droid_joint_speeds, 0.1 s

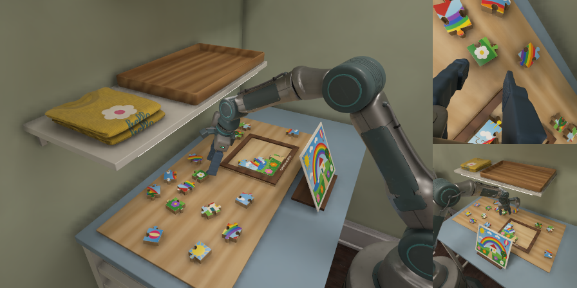R joints -2 34 88 8 38 131, 719 40 60, 35 9 -93, 68 -71 18, 65. Torso joints 18. Base. Camera 75 653 694, 60 -59 -54, -71 -71 -1

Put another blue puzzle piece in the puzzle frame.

[0.09, 0.39, -0.58, 0.20, -0.10, 1.21, 0.27, 0.000, 0.000, 0.000, 0.00]
